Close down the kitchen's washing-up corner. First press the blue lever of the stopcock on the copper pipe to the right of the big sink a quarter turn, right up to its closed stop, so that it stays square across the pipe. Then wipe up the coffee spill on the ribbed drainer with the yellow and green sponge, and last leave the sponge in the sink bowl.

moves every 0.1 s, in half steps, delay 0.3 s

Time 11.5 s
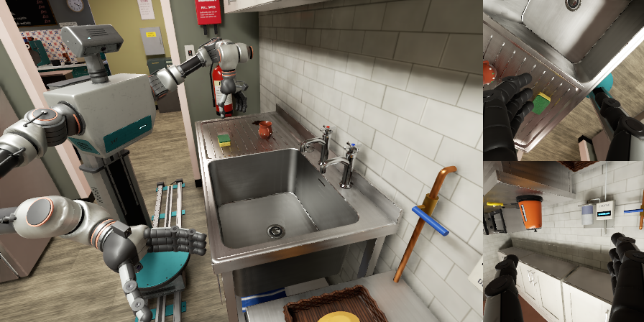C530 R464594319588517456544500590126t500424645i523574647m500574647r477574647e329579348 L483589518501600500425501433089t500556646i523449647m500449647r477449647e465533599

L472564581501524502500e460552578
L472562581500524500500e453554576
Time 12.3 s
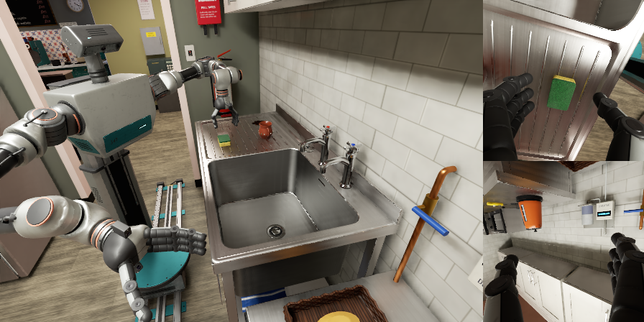C530 R464594319588517456544500590126t500424645i523574647m500574647r477574647e329579348 L472616552500600500406500466086t500553645i523449647m500449647r477449647e448555629

L491524530501510502500
L496512514
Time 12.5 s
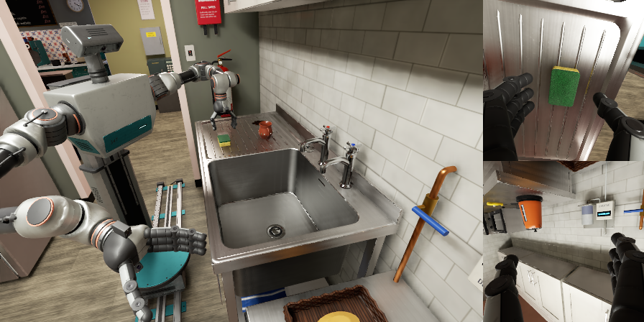C530 R464594319588517456544500590126t500424645i523574647m500574647r477574647e329579348 L469624562500600500403500476086t500553645i523449647m500449647r477449647e436564639

hold
hold
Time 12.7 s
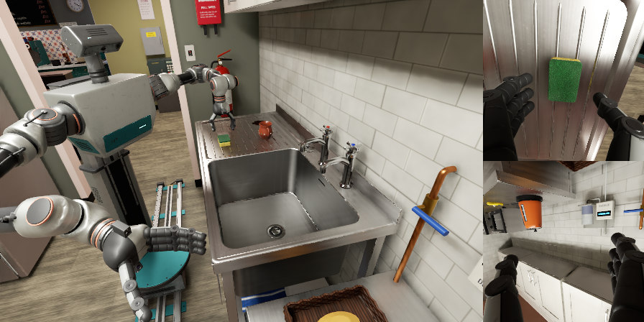C530 R464594319588517456544500590126t500424645i523574647m500574647r477574647e329579348 L467626565500600500402500480086t500553645i523449647m500449647r477449647e433567641

L500512500
L500526500
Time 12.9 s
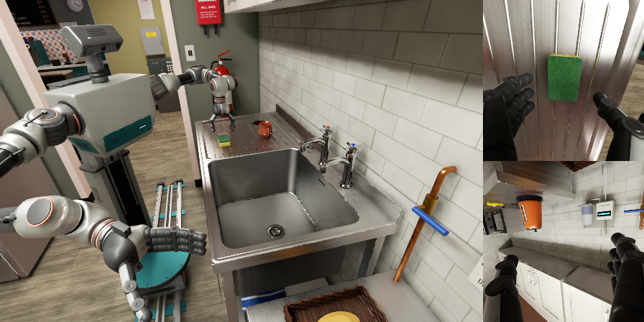C530 R464594319588517456544500590126t500424645i523574647m500574647r477574647e329579348 L467627566500600500402500480086t500553645i523449647m500449647r477449647e432567641

L500542500
L502552499
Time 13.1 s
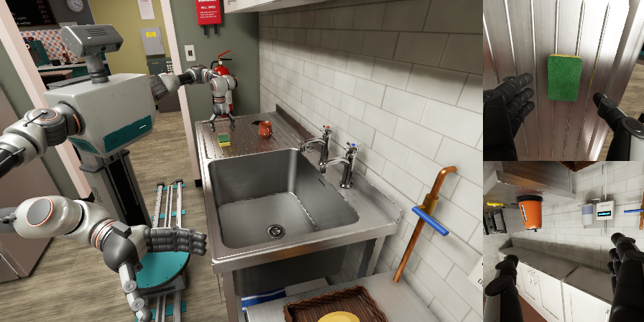C530 R464594319588517456544500590126t500424645i523574647m500574647r477574647e329579348 L467627566500600500402500480086t500553645i523449647m500449647r477449647e432567641

L502552499
L500546500t500496500i500502500m500502500r500502500
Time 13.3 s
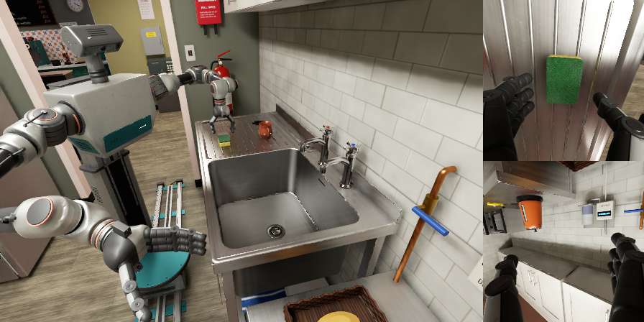C530 R464594319588517456544500590126t500424645i523574647m500574647r477574647e329579348 L467632566500600500402500480086t500553645i523449647m500449647r477449647e432567641

L498534501t500490500i500508500m500508500r500508500
L498526501t500487500i500511500m500511500r500511500
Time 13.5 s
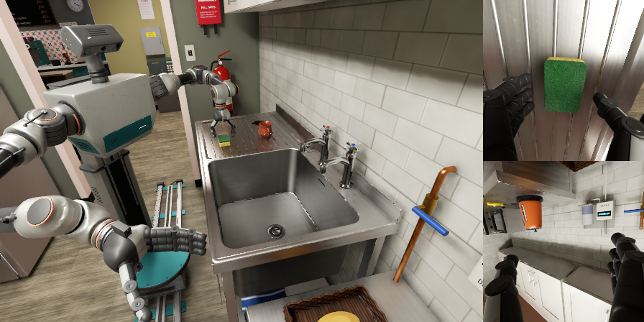C530 R464594319588517456544500590126t500424645i523574647m500574647r477574647e329579348 L467637566499600500402500480086t500553645i523449647m500449647r477449647e433567640

L500514500t500490500i500511500m500511500r500511500
L502502499i500512500m500512500r500512500
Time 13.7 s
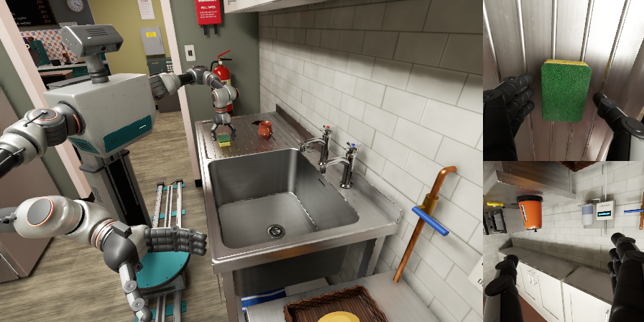C530 R464594319588517456544500590126t500424645i523574647m500574647r477574647e329579348 L467642566499600500402500480084t500551645i523450647m500450647r477450647e434567640

L500488500t500496500i500512500m500512500r500512500
L500476500t500494500i500512500m500512500r500512500
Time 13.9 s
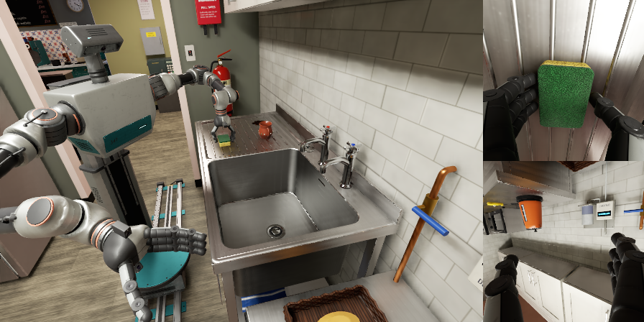C530 R464594319588517456544500590126t500424645i523574647m500574647r477574647e329579348 L467644566500600500402500480066t500542645i523458647m500458647r477458647e435567640

L500462500t500489500i500506500m500506500r500506500
L500454500t500500499i500506499m500506499r500506499
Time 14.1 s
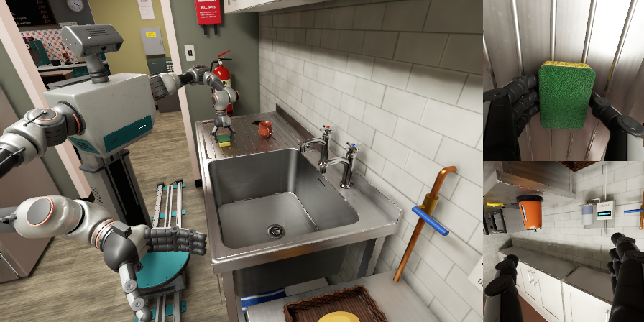C530 R464594319588517456544500590126t500424645i523574647m500574647r477574647e329579348 L467643566500600500402500480060t500542645i523464647m500464647r477464647e434567640

L500462500t500494499
L500474500t500488497i500508498m500508498r500508498
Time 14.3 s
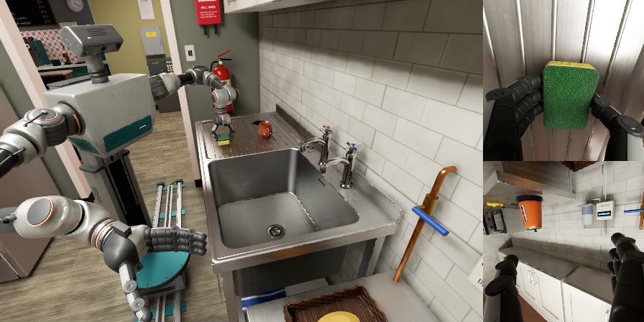C530 R464594319588517456544500590126t500424645i523574647m500574647r477574647e329579348 L467639566500600500402500480055t500541646i523469647m500469647r477469647e433567640

L500486500t500480496i500510498m500510498r500510498
hold
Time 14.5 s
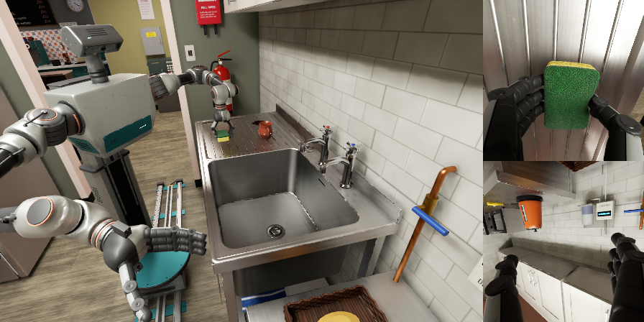C530 R464594319588517456544500590126t500424645i523574647m500574647r477574647e329579348 L467635566500600500402500480054t500541646i523469647m500469647r477469647e433567641

Lt500484497i500509498m500509498r500509498
Lt500486497i500510498m500510498r500509498
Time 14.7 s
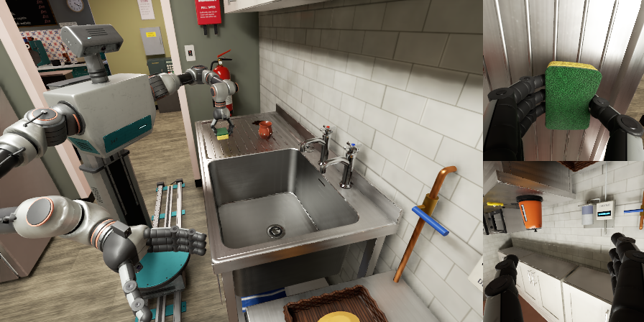C530 R464594319588517456544500590126t500424645i523574647m500574647r477574647e329579348 L467633566500600500402500480049t500538645i523472646m500471646r477472646e432567641

Lt500487497r500509498
Lt500488498r500508499
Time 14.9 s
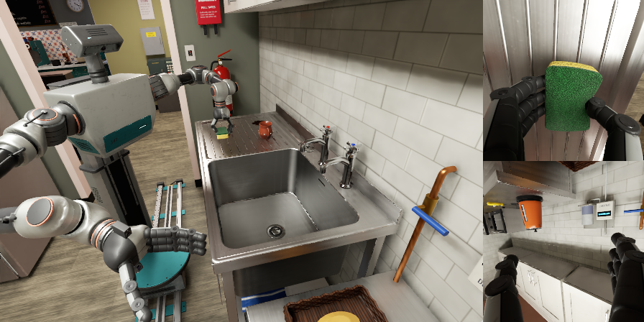C530 R464594319588517456544500590126t500424645i523574647m500574647r477574647e329579348 L467633566500600500402500480040t500532644i523474646m500474646r477475646e432567641

Lt500490498i500507499m500507499
Lt500493499i500505500m500505500r500505500
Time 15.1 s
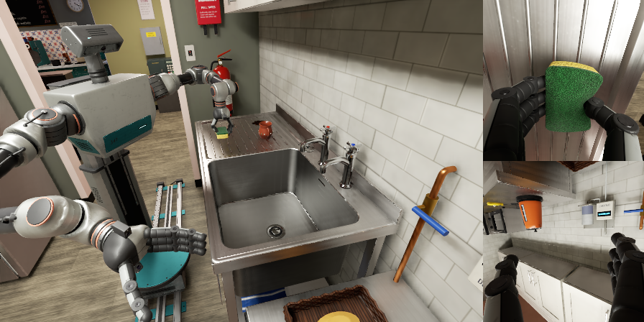C530 R464594319588517456544500590126t500424645i523574647m500574647r477574647e329579348 L467633566500600500402500480036t500530644i523477646m500477646r477477646e432567641

L504500505500496500500t500496500i500503500m500503500r500503500
L512500511500490500500t500498500
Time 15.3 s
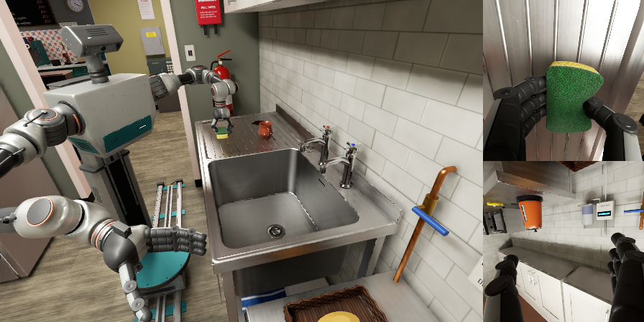C530 R464594319588517456544500590126t500424645i523574647m500574647r477574647e329579348 L467633566500600500402500480034t500529644i523478646m500478646r477478646e432567641

L521500524500482500500t500498500r500503500
L530500535500474500500t500497500i500503500m500503500r500502500
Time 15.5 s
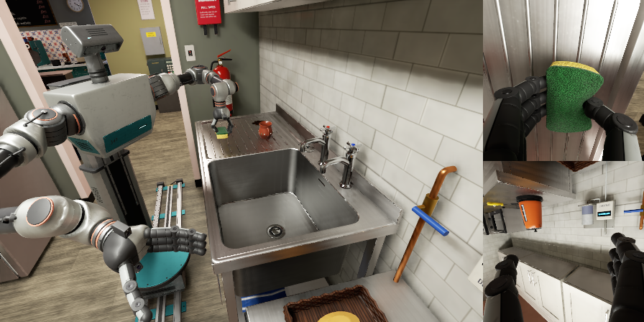C530 R464594319588517456544500590126t500424645i523574647m500574647r477574647e329579348 L467633566500600500402500480034t500530644i523478646m500478646r477478646e432567641

L538500541500468500500t500497500i500502500m500502500
L542500546502466499500
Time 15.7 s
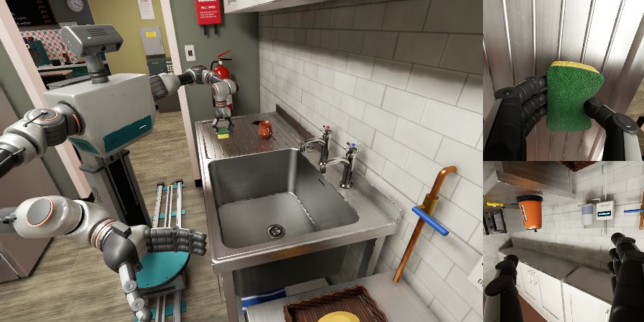C530 R464594319588517456544500590126t500424645i523574647m500574647r477574647e329579348 L469633568500600500403500475037t500532645i523478647m500478647r477478647e432568641

L544500549502464499500t500496499
L544502549502462499500
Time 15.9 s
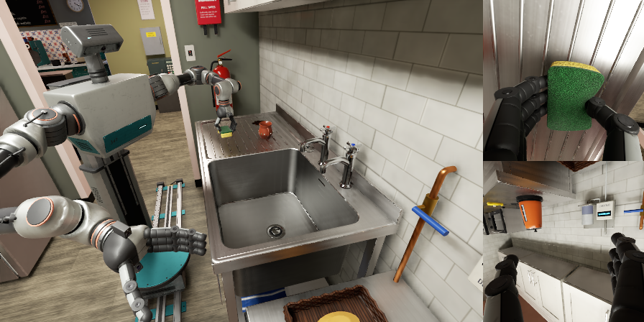C530 R464594319588517456544500590126t500424645i523574647m500574647r477574647e329579348 L474633573499600500408499461040t500535645i523477647m500477647r477477647e429569643

L544502549502462499500
L544500549500464500500t500493499
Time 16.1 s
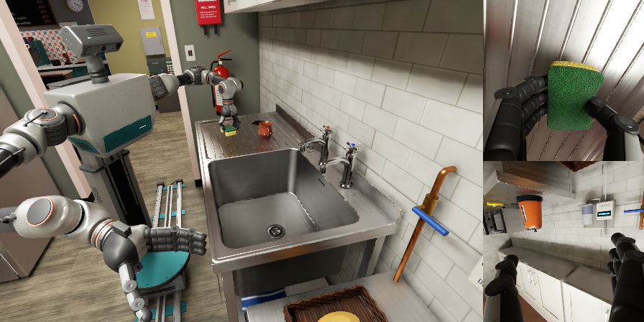C530 R464594319588517456544500590126t500424645i523574647m500574647r477574647e329579348 L478633577500600500412500452042t500535646i523476647m500476647r477477647e428569643

L544500546500464500500t500490499i500505499m500505499r500505499
L544500546502462499500t500489498r500505498
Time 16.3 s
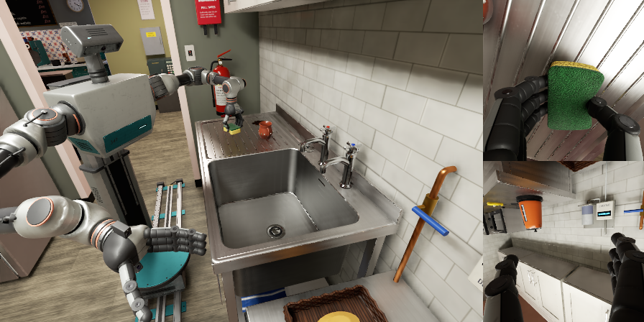C530 R464594319588517456544500590126t500424645i523574647m500574647r477574647e329579348 L484633584500600500423500436043t500537645i523477647m500476647r477477647e426570644

L544500549502462499500t500489498
L544500549502462499500
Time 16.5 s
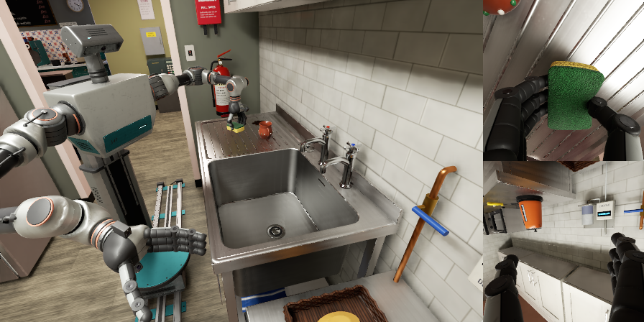C530 R464594319588517456544500590126t500424645i523574647m500574647r477574647e329579348 L488633588499600500430499429043t500537645i523477647m500476647r477477647e426570644

L544500549502464499500t500493499i500504499m500504499r500503499
L543500548502464499500t500494499i500503499m500503499
